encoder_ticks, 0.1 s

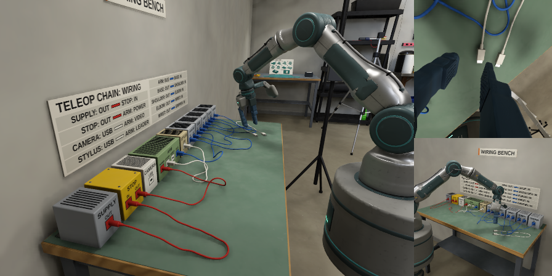R joints 27 45 77 -17 65 -153, 565 -343 899, -20 -18 -96, -69 -67 27, 38. Torso joints 117. Base. Camera 186 811 1239, 46 -82 -34, -87 -49 0
2354,2556,2927,1860,2783,303,38,117,0,0,2048

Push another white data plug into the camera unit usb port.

2372,2582,2922,1837,2744,258,38,117,0,0,2048
